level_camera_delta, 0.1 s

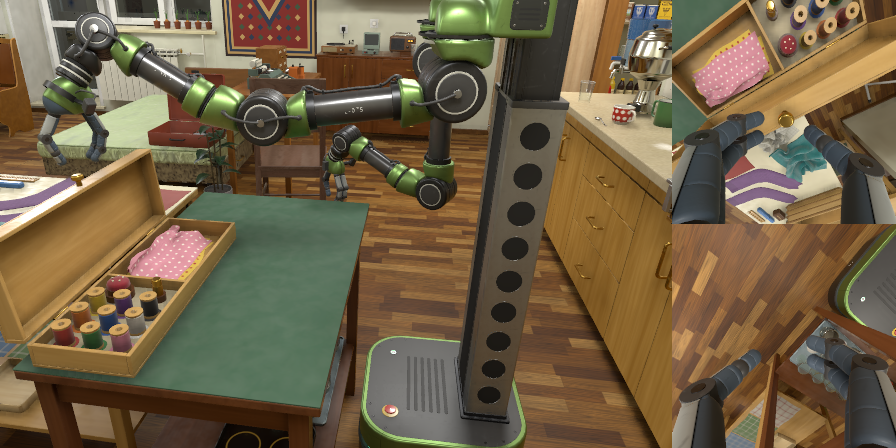R 1 662 1685, 0 100 0, 56 1 -83, 50, tips 0 -34 146, 12 32 147, -12 33 147. L -516 306 981, -7 100 1, -68 -4 -73, 43, tips 0 31 146, 12 -30 147, -12 -29 147. Base. Camera 1371, 1 42 91, 100 -1 0

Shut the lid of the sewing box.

R500500500500500500501t500500500i500500500m500500500 L486508503500500500501t500499500i500500500m500500500 B500500500
